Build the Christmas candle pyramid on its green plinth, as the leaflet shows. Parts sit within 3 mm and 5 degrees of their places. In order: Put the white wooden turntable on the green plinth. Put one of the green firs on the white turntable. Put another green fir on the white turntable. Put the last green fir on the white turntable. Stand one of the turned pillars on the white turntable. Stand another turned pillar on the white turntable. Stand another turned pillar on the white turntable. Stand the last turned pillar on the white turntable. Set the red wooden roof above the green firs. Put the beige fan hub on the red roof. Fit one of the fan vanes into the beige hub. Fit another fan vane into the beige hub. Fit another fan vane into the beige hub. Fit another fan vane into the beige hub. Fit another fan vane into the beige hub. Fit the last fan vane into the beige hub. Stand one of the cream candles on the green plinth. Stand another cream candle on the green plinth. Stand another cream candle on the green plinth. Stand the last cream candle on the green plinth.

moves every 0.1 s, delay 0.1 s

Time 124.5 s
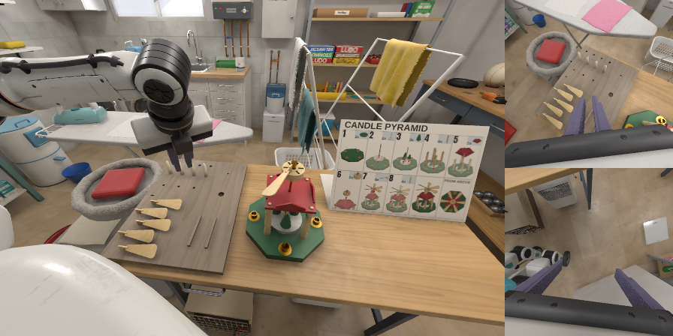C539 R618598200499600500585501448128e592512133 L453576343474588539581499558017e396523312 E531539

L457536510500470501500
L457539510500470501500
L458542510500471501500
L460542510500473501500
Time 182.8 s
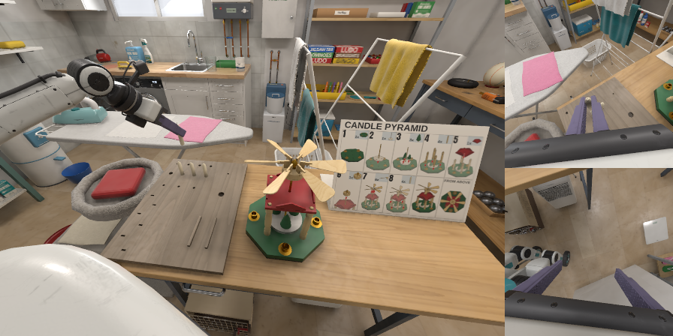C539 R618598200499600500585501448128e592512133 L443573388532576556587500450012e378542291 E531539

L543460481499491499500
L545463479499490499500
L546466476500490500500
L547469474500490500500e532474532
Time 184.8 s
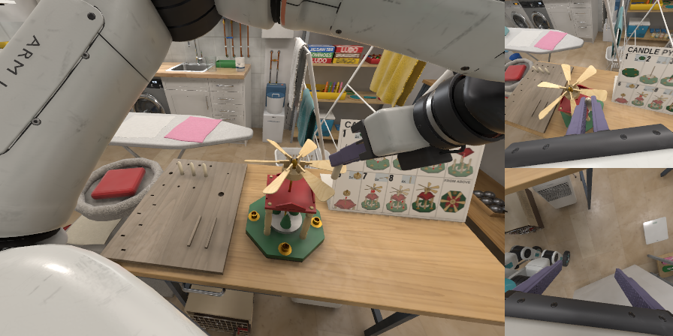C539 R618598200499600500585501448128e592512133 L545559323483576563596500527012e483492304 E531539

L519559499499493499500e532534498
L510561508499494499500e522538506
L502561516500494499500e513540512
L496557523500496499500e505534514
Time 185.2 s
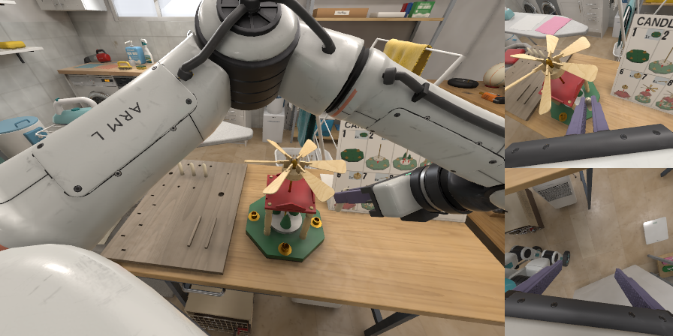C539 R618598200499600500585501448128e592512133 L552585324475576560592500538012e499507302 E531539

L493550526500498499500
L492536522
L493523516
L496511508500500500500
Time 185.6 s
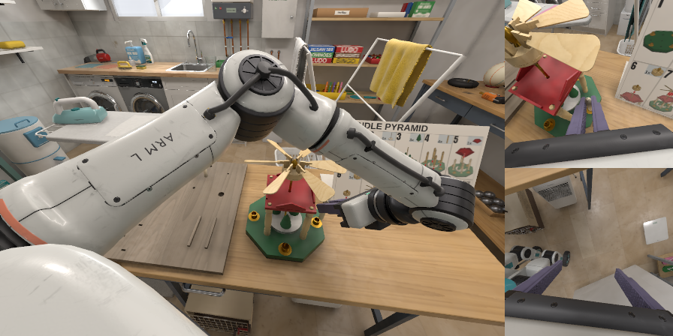C539 R618598200499600500585501448128e592512133 L549604333474576559591499541012e500520307 E531539

hold
hold
hold
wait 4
L499501500
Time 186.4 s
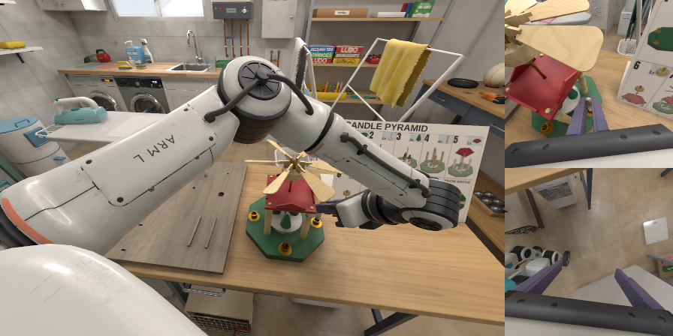C539 R618598200499600500585501448128e592512133 L548606335473576559591499541012e500522309 E531539

L499503500
L500505500
L500505500
L500505500
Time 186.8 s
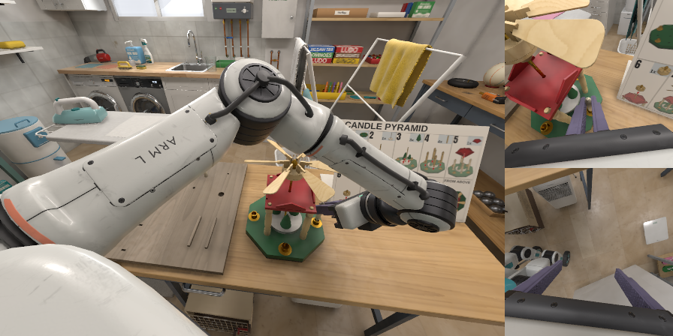C539 R618598200499600500585501448128e592512133 L548607335473576559591500542012e500523309 E531539

L500505500
L500506500
L500506500
L500505500e501508502
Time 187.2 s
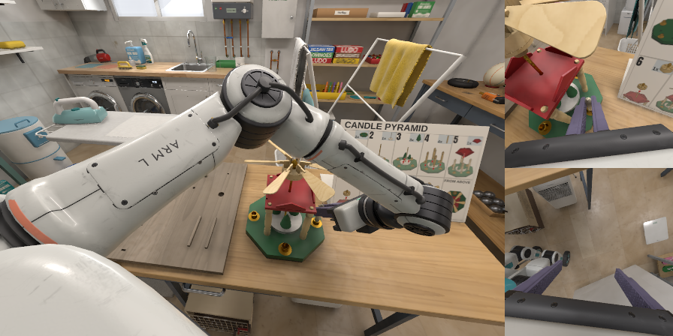C539 R618598200499600500585501448128e592512133 L548610335473576559591500542012e500524309 E531539

L500505500e499510504
L500504500e501508502
Le500503501
hold
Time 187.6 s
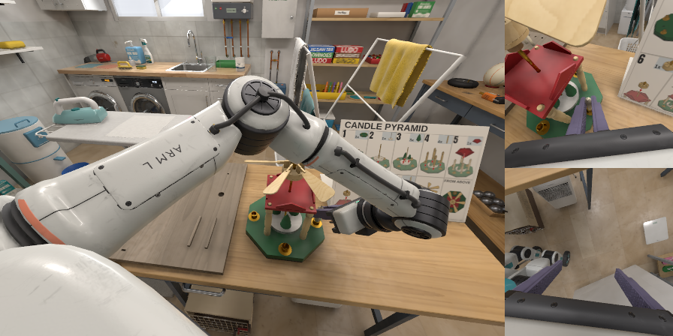C539 R618598200499600500585501448128e592512133 L548611335473576559591500542012e500527310 E531539

hold
hold
L500500500500499500516
hold
L500500500
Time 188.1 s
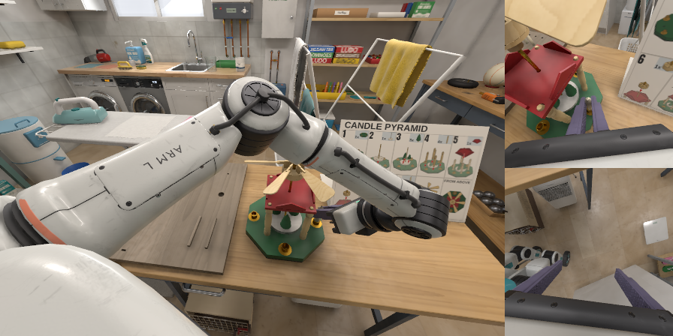C539 R618599200499600500585501448128e592512133 L548611335473576559591499542012e500528310 E531539

hold
hold
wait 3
L502493495
L505485489
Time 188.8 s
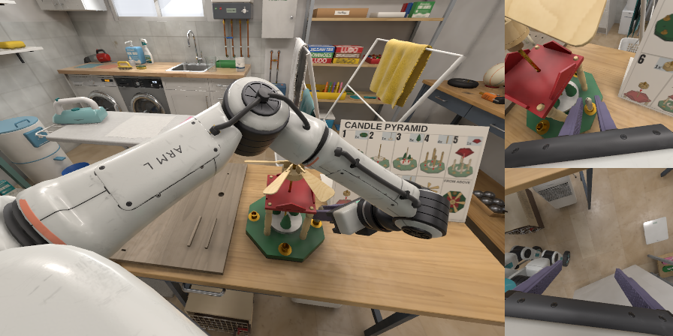C539 R618598200499600500585501448128e592512133 L548611334473576559591500542028e500528310 E531539

L507480484
L508477482
L509468480
L509458478500502500500e504476487
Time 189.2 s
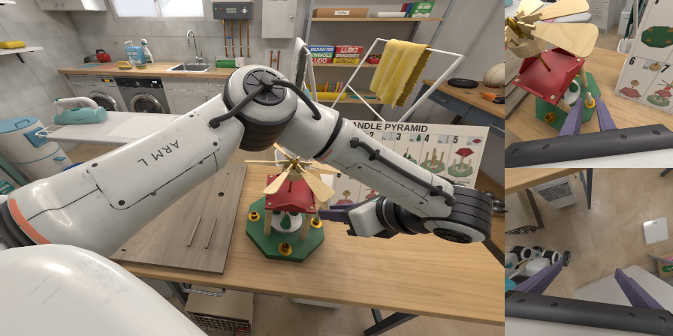C539 R618598200499600500585501448128e592512133 L551602327473576559591499542028e502524307 E531539

L506448481500505500500e496468490
L501441487500508500500e488464495
L493439498500510501500e477463502
L485441507500512501500e467456502
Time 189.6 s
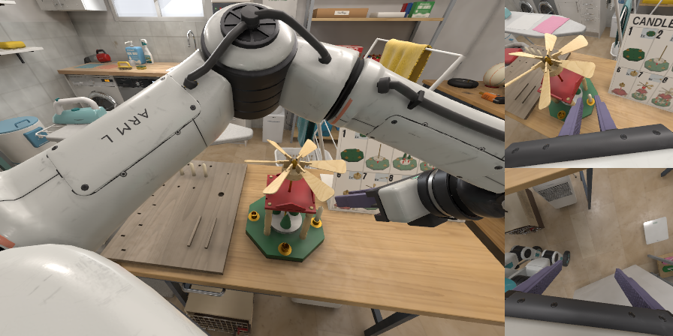C539 R618598200499600500585501448128e592512133 L553578320479576561594499533028e500511304 E531539

L477446516500512500500e455457506
L469452522500513500500e447467514
L463461528499514501500e439479520
L458469533500514501500e433489521
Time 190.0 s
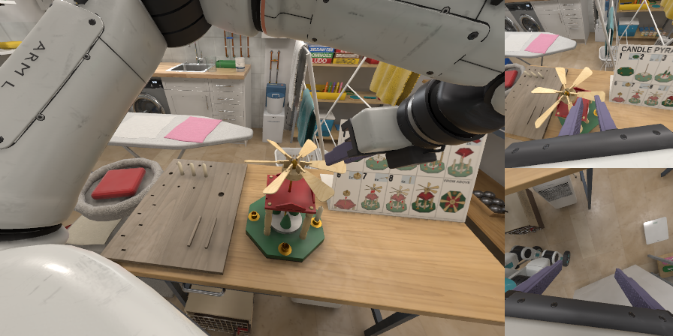C539 R618599200499600500585501448128e592513133 L542555328492576564599499513028e480494307 E531539

L454479534500514501500e428498520
L451486534500514501500e425507517
L449494534500514500500e422517514
L448501533500514500500e422528510
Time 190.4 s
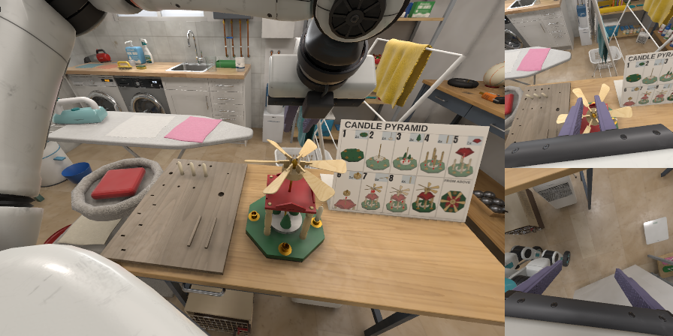C539 R618598200499600500585501448128e592512133 L521546343507576565600499491028e448492316 E531539

L448507532500514501500e424538505
L448512531500514501500e427544496
L448516529500514501500e431547487
L448520527500514501500e437549479
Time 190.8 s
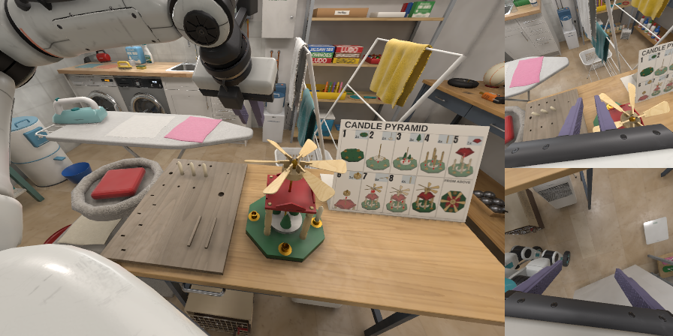C539 R618598200499600500585501448128e592512133 L498550356521576561595499468028e414508318 E531539

L449524526500514501500
L450527525500513500500
L450530523500512501500
L450531521500512501500
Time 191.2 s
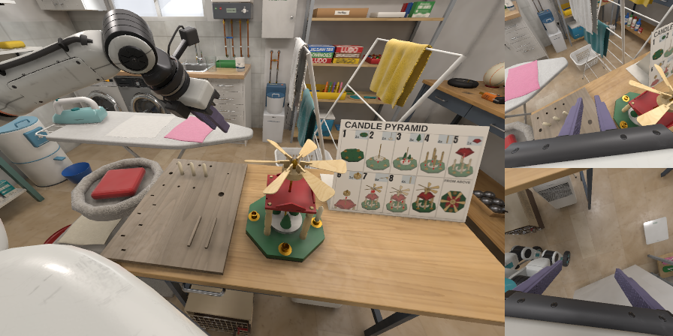C539 R618598200499600500585501448128e592512133 L476561368533576555586499449028e389530306 E531539

L452533520500511501500
L452536519501510501500
L453538518501507500500e488522474
L453539518500504500500e491520478
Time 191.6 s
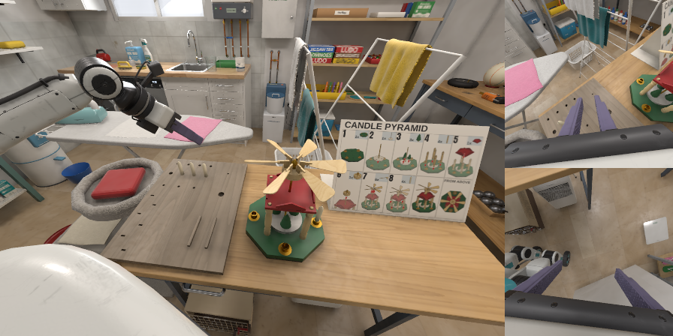C539 R618598200499600500585501448128e592512133 L455576376541577549577500436028e378544292 E531539

L455540517
L456543515
L459543514
L463540513e499507494
